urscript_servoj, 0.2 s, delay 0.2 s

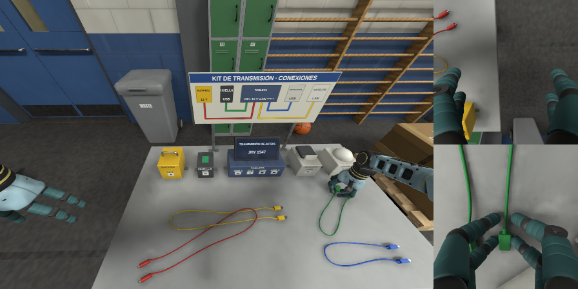R joints 83 62 -124 51 116 -57 -62, 460 -568 16, 0 0 -100, 71 70 0, 12, tips 19 -14 131, 19 14 131, -19 14 132, -19 -18 132. L joints 91 113 -80 131 96 -98 -71, 285 429 254, 0 0 -100, 0 100 0, 112, tips 19 66 131, 19 -66 131, -19 -66 131, -19 66 131. Torso joints 737. Base. Camera 133 1 641, 71 -1 -70, -1 -100 0
servoj([1.4458, 1.0797, -2.1722, 0.8946, 2.0167, -0.9883, -1.0815]) # right
rq_move(227) # right
set_thumb([0.019, -0.014, 0.131]) # right
set_index([0.019, 0.014, 0.131]) # right
set_middle([-0.019, 0.014, 0.132]) # right
set_ring([-0.019, -0.018, 0.132]) # right
servoj([1.5899, 1.9654, -1.4048, 2.2940, 1.6822, -1.7103, -1.2380]) # left
rq_move(0) # left
set_thumb([0.019, 0.066, 0.131]) # left
set_index([0.019, -0.066, 0.131]) # left
set_middle([-0.019, -0.066, 0.131]) # left
set_ring([-0.019, 0.066, 0.131]) # left
set_torso([0.737])
set_base([0.000, 0.000, 0.0000])

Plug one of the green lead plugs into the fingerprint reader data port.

servoj([1.4342, 1.0688, -2.1694, 0.8764, 2.0258, -0.9917, -1.0894]) # right
rq_move(248) # right
set_thumb([0.019, -0.009, 0.131]) # right
set_index([0.019, 0.009, 0.131]) # right
set_middle([-0.019, 0.012, 0.131]) # right
set_ring([-0.019, -0.017, 0.131]) # right
servoj([1.5897, 1.9611, -1.4038, 2.2925, 1.6828, -1.7119, -1.2352]) # left
set_base([0.000, 0.000, 0.0002])
